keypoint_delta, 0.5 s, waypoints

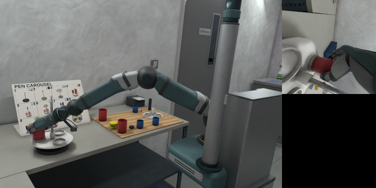R -462 458 1017, -51 61 60, -76 0 -64, 50, tips 14 15 124, 21 80 126, 5 81 125. Camera 564, 2 24 97, 100 -7 0

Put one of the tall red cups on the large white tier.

R509501486489500491511500510t501511499i500493499m499496500
